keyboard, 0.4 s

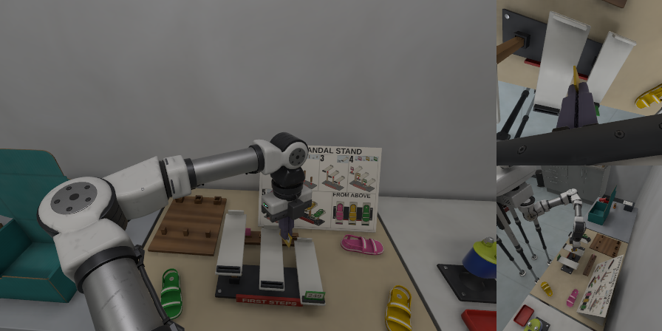R 95 467 397, 6 99 -11, 88 0 47, 2. Base. Camera 671, 0 56 83, 100 0 0

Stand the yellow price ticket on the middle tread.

> a11 r3 s29 i1 q17 x2
